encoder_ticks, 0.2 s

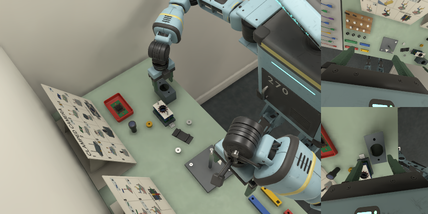R joints 91 89 -93 119 82 -76 -59, 333 -454 115, 1 0 -100, -100 0 -1, 72. L joints 116 22 -70 84 98 -115 65, 485 116 406, 0 0 -100, 0 -100 0, 110. Torso joints 488. Base. Camera 761 294 1208, -26 -50 -83, -81 58 -9
3087,3062,994,3407,2978,1187,1381,72,3363,2304,1252,2999,3163,740,2784,110,488,0,0,2048

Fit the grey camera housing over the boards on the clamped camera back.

3057,3078,975,3395,2959,1232,1359,72,3363,2304,1252,2998,3162,740,2783,110,488,0,0,2048
